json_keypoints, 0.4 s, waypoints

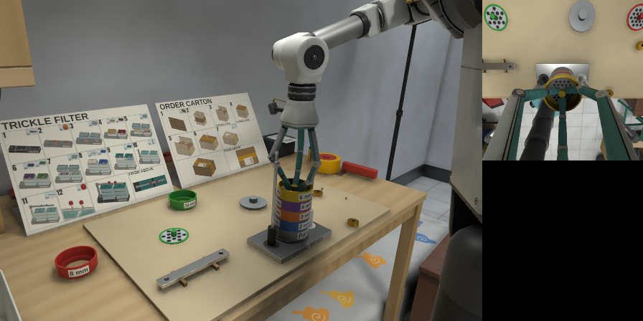R 259 -367 975, 0 0 -100, -90 -43 0, 10, tips 0 -12 198, 9 5 199, -10 6 199. Base. Camera 209 391 1301, 22 -92 -33, -97 -24 2
{"arm": {"points": [259.1, -367.4, 1095.4, 272.3, -360.5, 975.4, 245.4, -373.3, 975.4], "thumb": [0.0, -12.0, 198.3], "index": [9.1, 5.0, 198.8], "middle": [-10.0, 5.7, 198.5]}, "base": [0.0, 0.0, 0.000]}

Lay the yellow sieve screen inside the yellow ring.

{"arm": {"points": [258.2, -367.1, 1093.6, 274.4, -359.3, 973.7, 242.6, -374.8, 973.6], "thumb": [0.0, -14.7, 198.4], "index": [11.6, 6.3, 199.0], "middle": [-12.6, 6.9, 198.7]}, "base": [0.0, 0.5, 0.000]}
